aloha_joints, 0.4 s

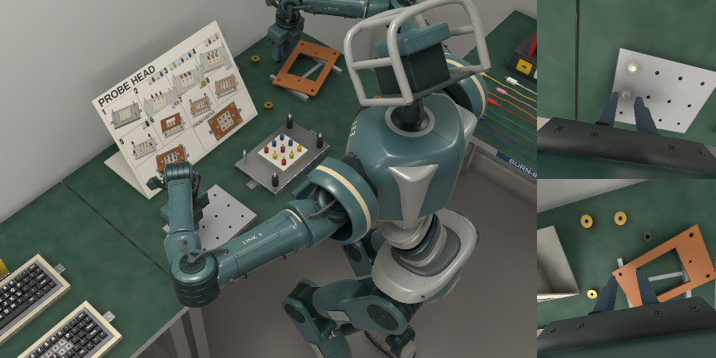R joints 88 37 -84 74 -97 86 -143, 591 -232 106, 15 1 -99, 1 -100 -1, 34. L joints 112 80 -122 120 -92 79 -141, 361 360 53, 0 0 -100, 0 -100 0, 28. Torso joints 326. Base. Camera -385 871 1357, 43 -45 -78, -74 -68 -1
[1.961, 1.390, -2.136, 2.090, -1.598, 1.384, -2.458, 0.26, 1.532, 0.646, -1.472, 1.299, -1.700, 1.508, -2.499, 0.31, 0.326, 0.000, 0.000, 0.000]

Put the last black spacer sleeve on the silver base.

[1.961, 1.389, -2.136, 2.090, -1.598, 1.384, -2.458, 0.26, 1.482, 0.567, -1.470, 0.954, -1.724, 1.376, -2.758, 0.31, 0.326, 0.000, 0.000, 0.000]
